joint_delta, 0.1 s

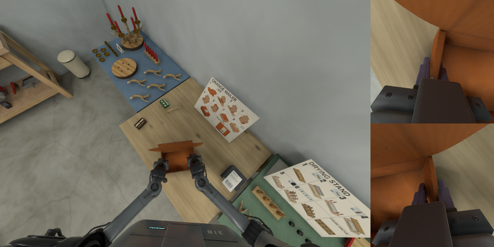R joints -12 11 -48 88 27 -46 14, 326 -45 43, 46 8 -88, 18 -98 0, 27. L joints -23 16 -37 93 31 -43 24, 286 169 24, 44 8 -89, 18 -98 0, 14. Torso joints 638. Base. Camera 216 3 965, 36 2 -93, 6 -100 0

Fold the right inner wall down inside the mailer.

R501498508481484514509497 L500498494488508522502497 B500500500
